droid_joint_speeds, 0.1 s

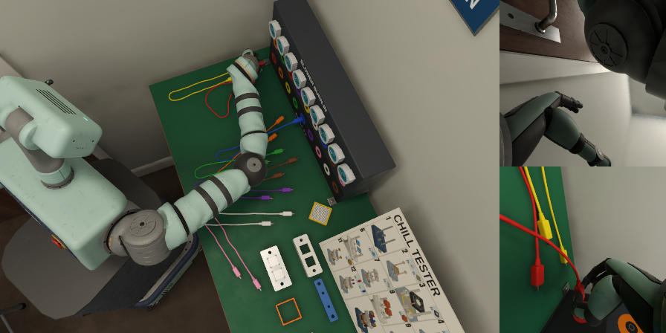R joints 87 35 -60 69 62 -56 -1, 751 -68 854, 56 -30 -77, 47 88 0, 3, tips 16 27 91, 15 48 92, 5 38 53. L joints -30 23 -18 144 0 80 27, 238 229 1001, 48 -50 72, -5 -83 -55, 81, tips 13 10 103, 18 -89 104, 3 -90 105. Torso joints 138. Base. Camera 187 -480 1875, 24 20 -95, 63 -78 0

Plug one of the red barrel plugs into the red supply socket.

[0.02, -0.07, 0.01, -0.26, 0.07, 0.15, -0.24, 1.00, 0.000, 0.000, 0.000, 0.000, 0.000, 0.000, 0.000, 0.000, 0.000, 0.00, 0.00, 0.00, 0.00, 0.00, 0.00, 0.00, 0.00, 0.000, 0.000, 0.000, 0.000, 0.000, 0.000, 0.000, 0.000, 0.000, 0.000, 0.000, 0.000, 0.00]
